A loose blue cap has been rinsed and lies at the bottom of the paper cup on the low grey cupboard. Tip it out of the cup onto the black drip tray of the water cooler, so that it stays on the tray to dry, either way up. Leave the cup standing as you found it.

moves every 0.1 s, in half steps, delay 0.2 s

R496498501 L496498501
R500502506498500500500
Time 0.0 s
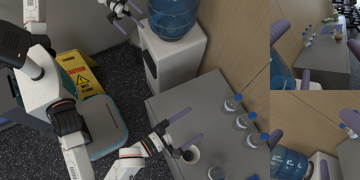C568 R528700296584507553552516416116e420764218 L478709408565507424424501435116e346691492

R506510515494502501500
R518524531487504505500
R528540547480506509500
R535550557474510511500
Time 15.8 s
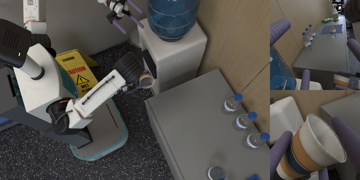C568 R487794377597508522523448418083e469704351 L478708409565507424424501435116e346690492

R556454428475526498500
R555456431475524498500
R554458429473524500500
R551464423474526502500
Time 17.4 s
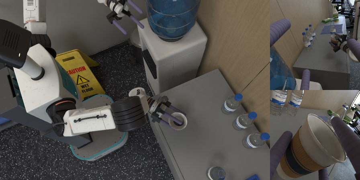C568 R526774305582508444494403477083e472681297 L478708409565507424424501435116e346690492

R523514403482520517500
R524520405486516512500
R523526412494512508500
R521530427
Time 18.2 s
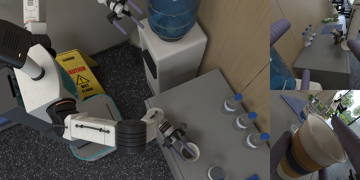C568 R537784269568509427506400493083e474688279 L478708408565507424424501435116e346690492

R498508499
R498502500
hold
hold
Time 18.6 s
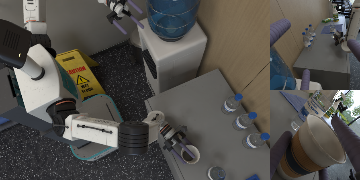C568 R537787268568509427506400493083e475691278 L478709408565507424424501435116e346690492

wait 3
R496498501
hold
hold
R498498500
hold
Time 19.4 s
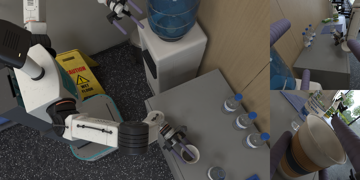C568 R537787268568509427506400493082e475692278 L478709408565507424424501435116e346690492

R498498500500500500534
hold
hold
hold
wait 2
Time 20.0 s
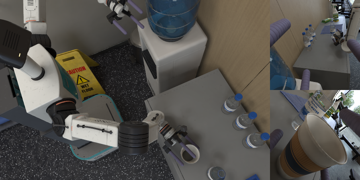C568 R537787268568509427506400493116e475692278 L478709408565507424424501435116e346690492

R491498506
R482496517
R466490535
R448484554
R438476565
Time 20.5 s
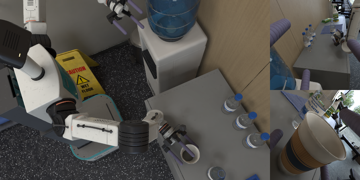C568 R535787270568509427506400493116e476691280 L478708408565507424424501435116e346690492

R438470565
R447472552
R463478534
R480488517
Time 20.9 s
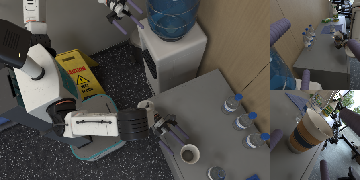C568 R525783281568509427506400493116e475686290 L478709408565507424424501435116e346690492

hold
R498498500
hold
hold
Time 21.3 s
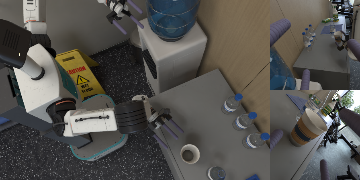C568 R518780288568509427506400493116e474684295 L478708409565507424424501435116e346690492

R500498498
hold
hold
hold
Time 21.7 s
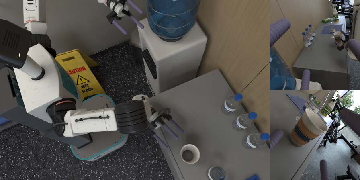C568 R518780288568509427506400493116e474684295 L478709409565507424424501435116e346690492

hold
hold
hold
hold
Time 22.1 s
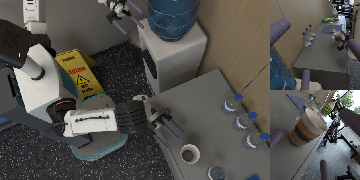C568 R518780288568509427506400493116e474684295 L478709409565507424424501435116e346690492

done
